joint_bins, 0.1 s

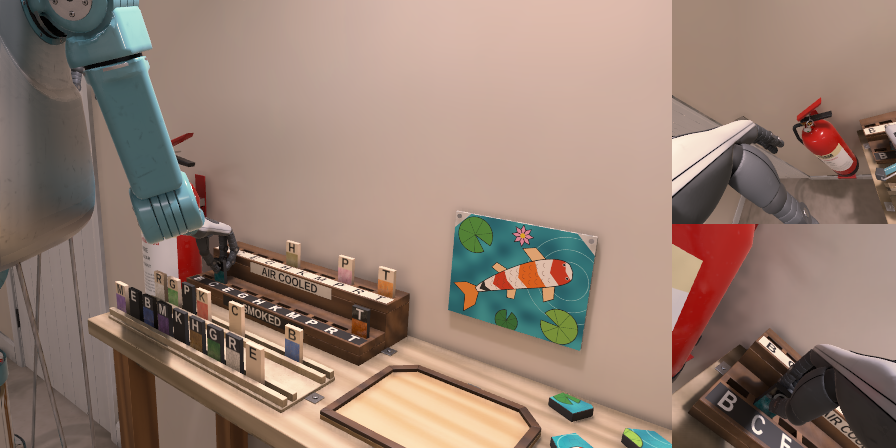R joints 9 13 -26 83 -30 -65 74, 471 -264 70, 16 -10 -98, 78 -60 19, 4, tips 15 36 124, 21 54 126, 4 56 125. L joints 120 9 -107 111 76 -76 105, 409 -20 442, 0 0 -100, -100 0 0, 96, tips 15 12 123, 21 -106 124, 4 -106 125. Torso joints 539. Base. Camera -699 -619 489, 96 8 -26, 9 -100 3

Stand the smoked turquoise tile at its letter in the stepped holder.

128 128 128 128 128 128 128 1 128 128 128 128 128 128 128 128 128 128 128 128 128 128 128 128 255 128 128 128 128 128 128 128 128 128 128 128 128 128
